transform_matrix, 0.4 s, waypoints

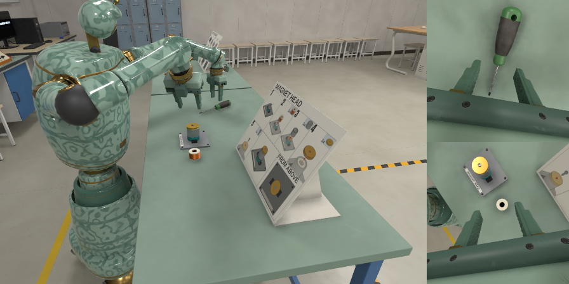R 509 -129 222, 2 44 -90, 100 -3 0, 55. L 514 393 68, -1 0 -100, 73 -69 -1, 56. Base. Camera 739 -954 540, -16 86 -48, 99 17 -2
right matrix: 0.029 0.999 0.019 0.509 0.897 -0.035 0.440 -0.129 0.441 0.004 -0.898 0.222; gripper: 0.055
left matrix: 0.688 0.725 -0.012 0.514 0.725 -0.688 -0.004 0.393 -0.011 -0.006 -1.000 0.068; gripper: 0.056
base: 0.000 0.000 0.000

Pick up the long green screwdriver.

right matrix: 0.029 0.999 0.019 0.509 0.897 -0.034 0.440 -0.128 0.441 0.004 -0.898 0.222
left matrix: 0.695 0.719 -0.005 0.517 0.719 -0.695 0.002 0.391 -0.002 -0.005 -1.000 0.017
